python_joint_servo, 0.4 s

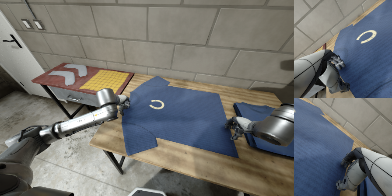R joints 27 91 -45 122 -132 51 -116, 489 -401 41, 0 0 -100, 99 -13 0, 51, tips 13 17 134, 25 85 135, 6 84 135, -11 86 131. L joints 29 49 -44 128 26 -83 58, 569 209 41, 0 0 -100, -99 13 0, 52, tips 13 -17 134, 25 -85 135, 6 -85 135, -11 -86 131. Torso joints 702. Base. Head 7 44. Camera 136 10 585, 72 9 -69, 13 -99 0
right.servo_j([0.480, 1.594, -0.777, 2.132, -2.307, 0.894, -2.018])
right.gripper.move(0.051)
right.move_thumb(0.013, 0.017, 0.134)
right.move_index(0.025, 0.085, 0.135)
right.move_middle(0.006, 0.084, 0.135)
right.move_ring(-0.011, 0.086, 0.131)
left.servo_j([0.499, 0.860, -0.766, 2.241, 0.445, -1.455, 1.006])
left.gripper.move(0.052)
left.move_thumb(0.013, -0.017, 0.134)
left.move_index(0.025, -0.085, 0.135)
left.move_middle(0.006, -0.085, 0.135)
left.move_ring(-0.011, -0.086, 0.131)
torso.move(0.702)
base.move(0.000, 0.000, 0.000)
head.move(0.129, 0.761)

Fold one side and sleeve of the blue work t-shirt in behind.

right.servo_j([0.462, 1.563, -0.787, 2.120, -2.352, 0.892, -2.004])
left.servo_j([0.481, 0.836, -0.790, 2.218, 0.402, -1.435, 1.008])
left.move_middle(0.006, -0.086, 0.135)
